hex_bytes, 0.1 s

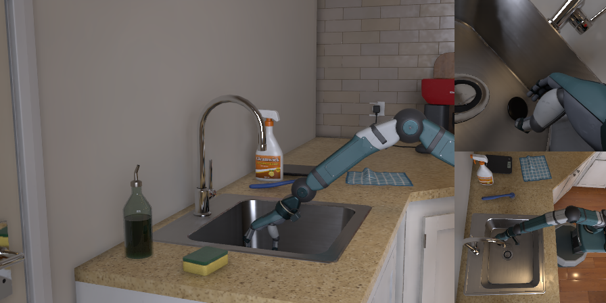R 97 601 1722, -7 100 2, -96 -7 26, 54, tips 15 13 124, 21 81 125, 4 81 126. Camera 1387, 0 16 99, 100 1 0

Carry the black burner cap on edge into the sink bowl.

7FE81170480080080068D7FF7F080080080D8007FF810800
